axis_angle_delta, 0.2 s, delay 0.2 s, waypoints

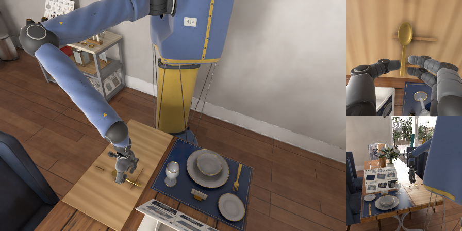R 661 -426 833, 0 0 -100, -84 54 0, 15, tips 0 -20 159, 15 18 160, -15 18 160. Camera 1159 -369 1758, -68 20 -70, 18 98 10

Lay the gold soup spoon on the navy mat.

position: 0.1 0.0 -0.4; rotation: -0.18 -0.44 -0.88 0.8; gripper: 1.5; thumb: 0.0 0.0 0.0; index: 0.0 0.0 0.1; middle: 0.0 -0.1 0.0
